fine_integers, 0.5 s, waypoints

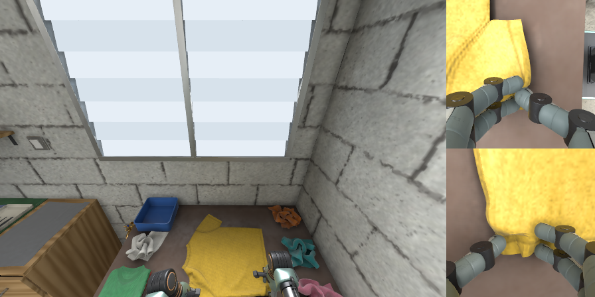R 442 -204 18, 5 2 -100, 100 0 5, 28, tips 0 -23 145, 12 22 146, -12 21 146. L 366 115 37, -1 -37 -93, -100 0 1, 0, tips 0 3 141, 12 -6 145, -12 -7 145. Base. Head 0 28. Camera 142 1 881, 88 0 -47, 0 -100 0
44165,-20350,1770,22092,22047,713,2751,0,-2316,14538,1151,2161,14625,-1152,2129,14649,36587,11515,3750,20107,-20121,3811,0,0,313,14123,1151,-559,14474,-1151,-721,14495,0,0,0,9,4872

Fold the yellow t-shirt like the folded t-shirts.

44544,-20350,1351,22053,22225,789,0,0,816,13107,1152,-370,13737,-1151,-374,13668,36627,11490,3746,20127,-20168,3882,0,0,-1765,12798,1152,1412,13380,-1152,1270,13449,5,48,1,6,4896
